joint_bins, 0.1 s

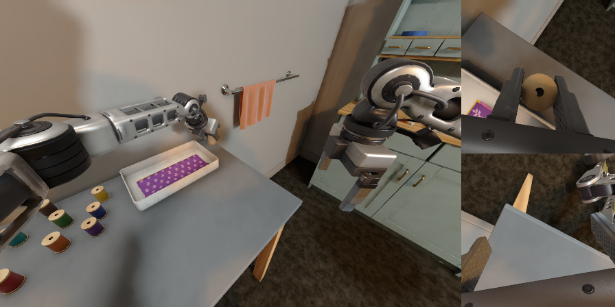R joints 83 70 -64 127 -80 107 -19, 330 -275 162, 0 0 -100, -97 23 0, 108. L joints 89 7 -93 50 -96 51 12, 676 -13 103, 50 -33 -80, -56 -83 -1, 31. Torso joints 335. Base. Camera 126 -12 423, 79 -11 -60, -14 -99 0

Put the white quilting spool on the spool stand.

127 128 127 128 127 127 128 250 132 142 123 150 120 129 149 63 130 128 128 128
